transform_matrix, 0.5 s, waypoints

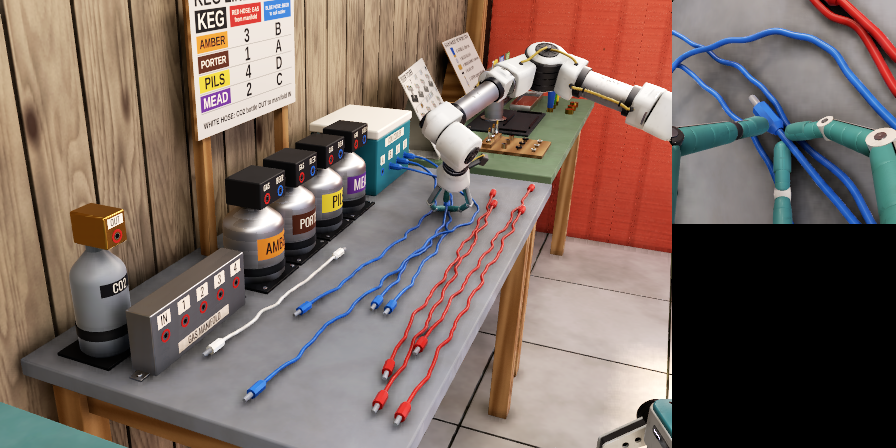R 631 -369 15, -4 -66 -75, 4 75 -67, 14, tips 0 -22 199, 8 3 196, -8 3 196. Base. Camera 898 1311 643, 1 -93 -37, -100 -1 0
matrix: -0.999 0.037 -0.036 0.631 0.051 0.745 -0.665 -0.369 0.002 -0.666 -0.746 0.015; gripper: 0.014; thumb: 0.000 -0.022 0.199; index: 0.008 0.003 0.196; middle: -0.008 0.003 0.196
base: 0.000 0.000 0.000

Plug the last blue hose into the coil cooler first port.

matrix: -0.999 0.030 -0.030 0.631 0.043 0.746 -0.665 -0.369 0.002 -0.666 -0.746 0.018; gripper: 0.000; index: 0.003 0.002 0.194; middle: -0.003 0.002 0.194
